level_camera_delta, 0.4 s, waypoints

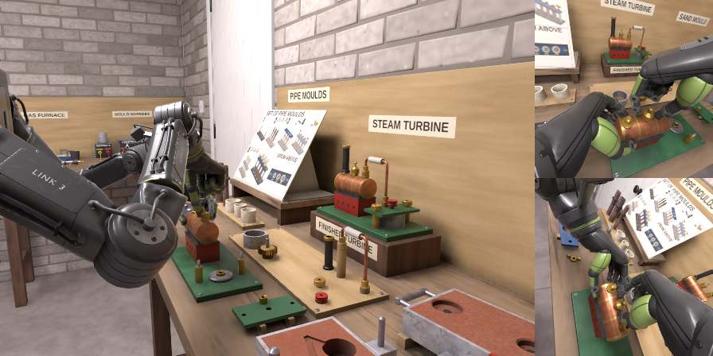R -152 218 845, 1 100 1, 34 -1 94, 10, tips 8 30 125, 24 65 126, 7 45 70, -9 41 62, -22 40 56. L -168 257 884, 29 72 -63, -91 0 -42, 44, tips 15 -16 124, 21 -74 125, 4 -75 125, -13 -69 122, -27 -71 109. Camera 1196, 0 18 98, 100 1 0

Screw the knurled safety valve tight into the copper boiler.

R500500500500500500490t501515499i501486497m500500500r500500500l500500500 L500500500500500500485t500486498i500507499m500506499r500501500l500500500
